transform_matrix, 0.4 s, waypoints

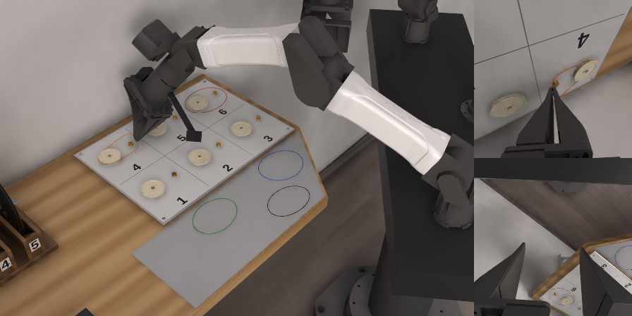R 249 -88 968, -1 -3 -100, 6 100 -3, 75. L 663 120 831, 64 4 -76, 47 77 44, 2. Camera 354 1035 1622, 8 -74 -67, -99 -11 0
right matrix: -0.998 0.059 -0.009 0.249 0.060 0.998 -0.031 -0.088 0.007 -0.032 -0.999 0.968; gripper: 0.075
left matrix: -0.602 0.473 0.644 0.663 0.642 0.766 0.038 0.120 -0.475 0.436 -0.764 0.831; gripper: 0.002

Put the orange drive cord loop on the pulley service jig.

right matrix: -0.998 0.056 -0.009 0.249 0.056 0.998 -0.032 -0.087 0.007 -0.033 -0.999 0.968
left matrix: -0.595 0.466 0.655 0.664 0.637 0.771 0.031 0.117 -0.490 0.435 -0.755 0.828
